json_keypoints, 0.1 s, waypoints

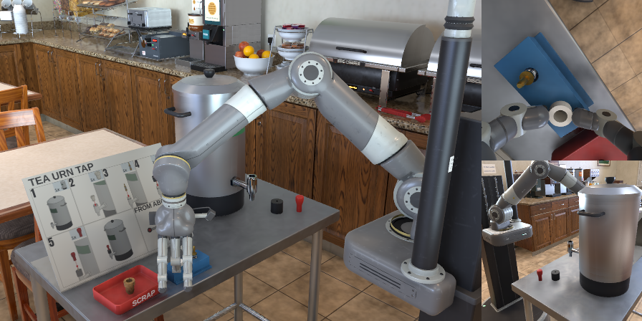R 458 455 35, 0 0 -100, -83 56 0, 24, tips 0 -26 158, 30 124 157, 0 21 160, -30 124 157. Camera -553 1044 759, 73 -58 -35, -62 -78 0
{"arm": {"points": [457.7, 455.2, 155.4, 475.9, 442.3, 35.4, 439.1, 467.3, 35.4], "thumb": [0.0, -26.4, 157.6], "index": [30.3, 124.0, 157.3], "middle": [0.0, 21.4, 159.8], "ring": [-30.3, 123.8, 157.1]}}

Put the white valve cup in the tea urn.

{"arm": {"points": [457.5, 455.2, 170.4, 469.2, 447.0, 50.4, 445.7, 463.2, 50.4], "thumb": [0.0, -21.3, 155.3], "index": [30.3, 111.6, 167.4], "middle": [0.0, 13.1, 156.3], "ring": [-30.3, 112.3, 166.2]}}
